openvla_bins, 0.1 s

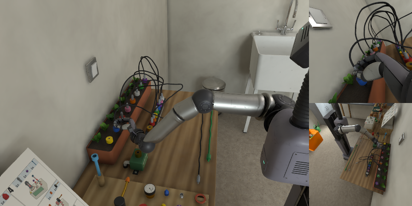R -175 94 1079, -95 -3 32, 26 -64 73, 5, tips 15 32 104, 21 50 106, 4 50 106, -8 36 47. Base. Camera 808, -5 -83 -56

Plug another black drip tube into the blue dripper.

126 124 132 126 131 124 0 127 120 131 129 134 130 128 134 130 128 127 130 128 128 128
